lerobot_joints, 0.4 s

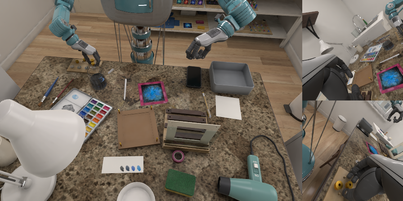R joints 12 33 -21 104 64 -76 -59, 366 -184 25, 0 0 -100, 13 99 0, 25, tips 15 26 124, 24 67 126, 6 66 125. L joints 13 48 5 103 90 -67 -45, 474 321 206, 22 -27 -94, -60 72 -34, 11, tips 18 -28 106, 17 -66 107, 7 -43 74. Torso joints 333. Base. Camera 1044 256 672, -59 -11 -80, -18 98 0
{"right_j1.pos": 11.5, "right_j2.pos": 32.9, "right_j3.pos": -21.3, "right_j4.pos": 104.0, "right_j5.pos": 64.1, "right_j6.pos": -75.8, "right_j7.pos": -59.3, "right_grip.pos": 26, "right_thumb_x.pos": 15.2, "right_thumb_y.pos": 26.5, "right_thumb_z.pos": 124.5, "right_index_x.pos": 23.9, "right_index_y.pos": 66.8, "right_index_z.pos": 125.5, "right_middle_x.pos": 6.1, "right_middle_y.pos": 66.5, "right_middle_z.pos": 125.4, "left_j1.pos": 13.1, "left_j2.pos": 48.2, "left_j3.pos": 5.1, "left_j4.pos": 102.9, "left_j5.pos": 89.5, "left_j6.pos": -66.9, "left_j7.pos": -44.8, "left_grip.pos": 11, "left_thumb_x.pos": 17.6, "left_thumb_y.pos": -28.5, "left_thumb_z.pos": 106.3, "left_index_x.pos": 17.4, "left_index_y.pos": -65.5, "left_index_z.pos": 107.5, "left_middle_x.pos": 6.6, "left_middle_y.pos": -43.1, "left_middle_z.pos": 73.7, "t1.pos": 333.2, "forward.pos": 0.0, "left.pos": 0.0, "turn_left.pos": 0.0}

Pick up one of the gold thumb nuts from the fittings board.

{"right_j1.pos": 11.5, "right_j2.pos": 32.9, "right_j3.pos": -21.3, "right_j4.pos": 104.1, "right_j5.pos": 64.1, "right_j6.pos": -75.7, "right_j7.pos": -59.3, "right_grip.pos": 14, "right_thumb_x.pos": 15.2, "right_thumb_y.pos": 32.4, "right_thumb_z.pos": 124.5, "right_index_x.pos": 23.9, "right_index_y.pos": 59.7, "right_index_z.pos": 125.6, "right_middle_x.pos": 6.1, "right_middle_y.pos": 60.6, "right_middle_z.pos": 125.5, "left_j1.pos": 13.1, "left_j2.pos": 48.2, "left_j3.pos": 5.1, "left_j4.pos": 102.9, "left_j5.pos": 89.6, "left_j6.pos": -67.0, "left_j7.pos": -44.8, "left_grip.pos": 11, "left_thumb_x.pos": 17.6, "left_thumb_y.pos": -28.5, "left_thumb_z.pos": 106.3, "left_index_x.pos": 17.2, "left_index_y.pos": -65.3, "left_index_z.pos": 107.4, "left_middle_x.pos": 6.6, "left_middle_y.pos": -43.2, "left_middle_z.pos": 73.9, "t1.pos": 333.2, "forward.pos": 0.0, "left.pos": 0.0, "turn_left.pos": 0.0}
